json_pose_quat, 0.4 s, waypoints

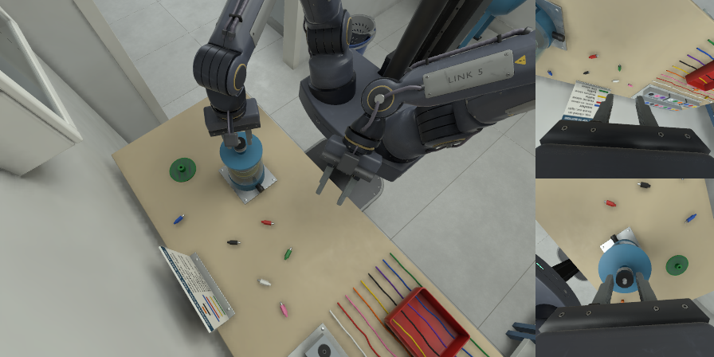R 483 -76 210, 0 0 -100, 89 -45 -1, 40. L 401 166 207, 60 23 -77, -36 93 0, 41. Base. Camera 619 238 746, -22 -33 -92, -79 62 -3
{"right": {"position": [0.483, -0.076, 0.210], "rotation": [0.002, -0.851, -0.526, 0.001], "gripper": 0.040}, "left": {"position": [0.401, 0.166, 0.207], "rotation": [0.334, -0.174, 0.924, 0.062], "gripper": 0.041}, "base": [0.000, 0.000, 0.000]}

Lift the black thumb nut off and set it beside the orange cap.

{"right": {"rotation": [-0.001, -0.936, -0.351, 0.000]}, "left": {"position": [0.401, 0.165, 0.206], "rotation": [0.328, -0.169, 0.927, 0.061]}}
